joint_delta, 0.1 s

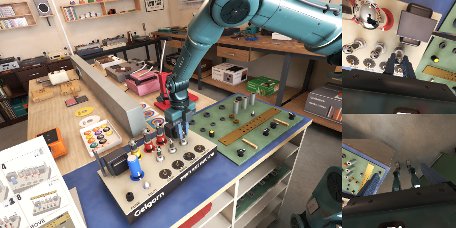R joints 102 12 -85 79 -80 99 -112, 480 -11 324, 0 0 -100, 0 -100 0, 110. L joints 41 125 -98 98 120 -41 9, 81 646 106, 0 0 -100, 79 -61 0, 20. Torso joints 500. Base. Camera -475 520 542, 82 24 -52, 21 -97 -12

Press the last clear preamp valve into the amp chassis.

R500498500498500500500500 L503490490494500509499490 B500500500
